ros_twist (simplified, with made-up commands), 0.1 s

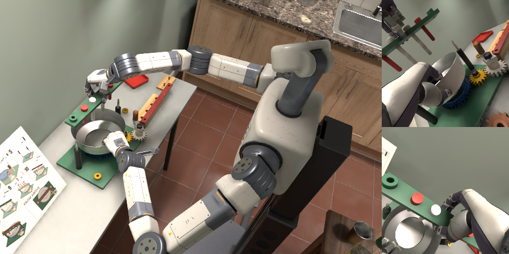R 680 47 307, 3 -1 -100, 100 -6 3, 35, tips 16 21 125, 24 71 125, 7 72 125, -10 43 56, -22 42 51. L 575 90 133, 34 -28 -90, -70 56 -44, 0, tips 17 -43 123, 20 -56 126, 3 -51 125, -12 -50 121, -27 -55 109. Base. Camera 154 828 1227, 14 -66 -74, -91 -38 17

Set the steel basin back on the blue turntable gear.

right_twist: {linear: {x: 0.000, y: 0.000, z: 0.000}, angular: {x: 0.00, y: 0.00, z: 0.00}}
right_gripper: {position: 0.020}
right_thumb: {thumb_x: 0.000, thumb_y: 0.000, thumb_z: 0.000}
right_index: {index_x: 0.000, index_y: 0.000, index_z: 0.000}
right_middle: {middle_x: 0.000, middle_y: 0.000, middle_z: 0.000}
right_ring: {ring_x: 0.000, ring_y: 0.000, ring_z: 0.000}
right_little: {little_x: 0.000, little_y: 0.000, little_z: 0.000}
left_twist: {linear: {x: 0.031, y: -0.003, z: -0.029}, angular: {x: 0.00, y: 0.00, z: 0.00}}
left_gripper: {position: 0.000}
left_thumb: {thumb_x: 0.000, thumb_y: 0.000, thumb_z: 0.000}
left_index: {index_x: 0.000, index_y: 0.000, index_z: 0.000}
left_middle: {middle_x: 0.000, middle_y: 0.000, middle_z: 0.000}
left_ring: {ring_x: 0.000, ring_y: 0.000, ring_z: 0.000}
left_little: {little_x: 0.000, little_y: 0.000, little_z: 0.000}
cmd_vel: {linear: {x: 0.000, y: 0.000}, angular: {z: 0.00}}
